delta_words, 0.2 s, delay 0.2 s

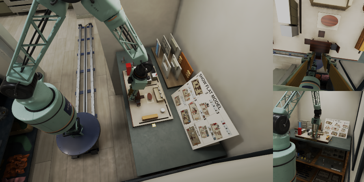R -52 873 511, -27 96 -5, 20 0 -98, 35. Base. Camera 949, -1 84 54, 100 1 0

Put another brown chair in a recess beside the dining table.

R left 6 up 68 away 10 tipaway 0 open 7 B500500500
